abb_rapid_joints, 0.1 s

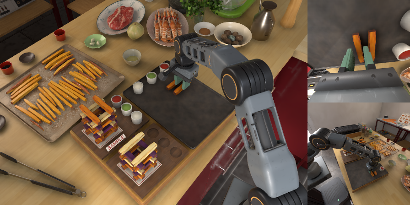R joints 39 43 75 1 62 -115, 490 -349 85, 1 1 -100, 97 -24 0, 26. Torso joints 535. Camera 196 384 930, 31 -54 -78, -87 -49 -1
MoveAbsJ [39.2,43.3,75.1,0.6,61.6,-115.4], vmax, fine, tool0;
g_MoveTo 26.4;
Set_torso [534.6];

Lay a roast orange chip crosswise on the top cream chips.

MoveAbsJ [39.2,43.5,75.2,0.6,61.4,-116.2], vmax, fine, tool0;
